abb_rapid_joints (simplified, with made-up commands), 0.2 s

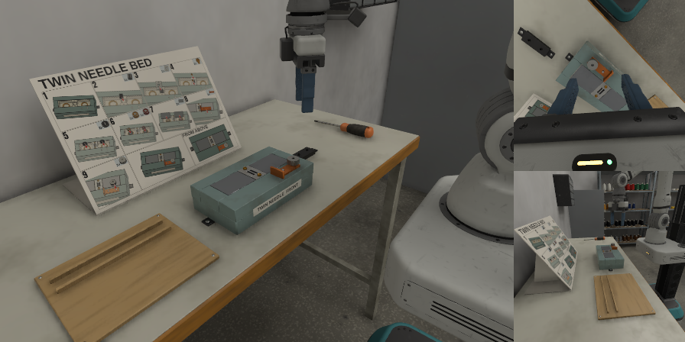R joints -15 -3 125 0 57 151, 399 91 1016, 0 0 -100, -69 72 0, 61. Torso joints 436. Base. Camera 38 640 1229, 58 -65 -49, -76 -65 -4
MoveAbsJ [-15.0,-2.7,125.4,-0.1,57.3,151.4], v10, fine, tool0;
g_MoveTo 60.9;
Set_torso [435.8];
Set_base [0.0,0.0,0.0];

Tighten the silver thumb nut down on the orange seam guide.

Stop;
